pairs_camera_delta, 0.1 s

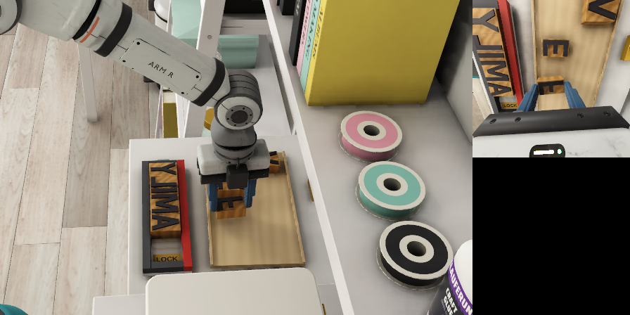R -10 75 1118, -5 71 70, 98 -10 17, 50. Camera 893, 6 -72 -70

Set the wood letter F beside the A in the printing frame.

position x=-13 y=-1 z=-13 rotation rx=-0.7 ry=+13.5 rz=+13.4 grip=-10
